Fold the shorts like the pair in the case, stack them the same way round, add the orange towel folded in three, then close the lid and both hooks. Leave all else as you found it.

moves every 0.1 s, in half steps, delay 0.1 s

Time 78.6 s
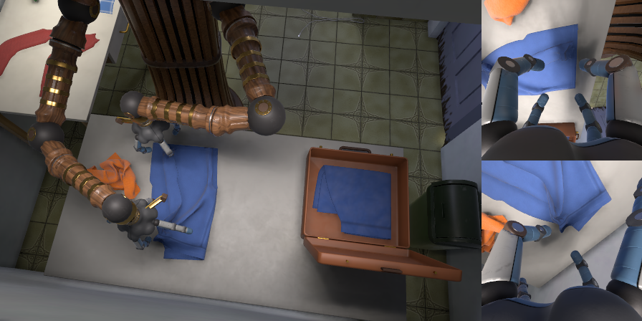C571 R415825306508600499485500401061t500460679i645500658m500541679r354500658e334779375 L420822387508600499444505583101t500561679i560500679m500440679r440500679e514732368

R503512499501504503500t500512500m500487500 L518510494501516498500t500517500i518500500m500482500r482500500
R503512499501504503500t500513500m500487500 L518512493501518498500t500517500i518500500m500482500r482500500
R503512499501504503500t500513500m500487500 L518512493503518499500t500517500i518500500m500482500r482500500
R503514499500504504500m500489499 L521514492504518500500t500516500i518500500m500482500r482500499
R503516499500504504500t500507496i498500502m500489494r502500502 L524514491503520499500t500514500i517500499m500483499r483500499
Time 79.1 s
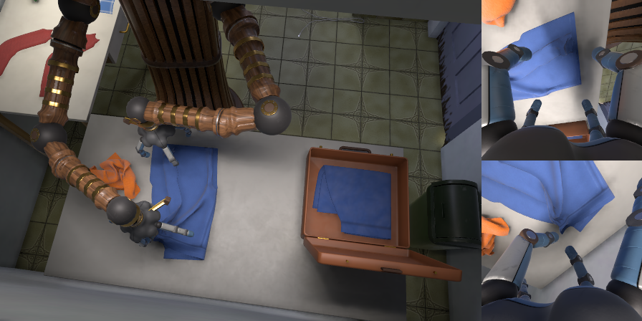C571 R415829306506600499481501402022t500480679i645500658m500522680r354500658e336780375 L425825385509600500458503591158t500589679i588500679m500412679r412500680e519734370

R503518499500506504500t500503499i501500500m500497499r499500500e512496497 L524516491503522499500t500515499i515500499m500485499r484500499e521502507
R503518499500506504500t500503499i500499500m500496498r501500500 L521516492503524499500t500510500
R502518501500506504500t500510495i497500502m500486493r503500502 L522516490503526499500r496500500
R502520501500506504500t500517489i493500506m500475483r506500505 L524518491504526500500
R501518498500506504500t500496502i503500497m500505503r495500496 L524518491504526500500
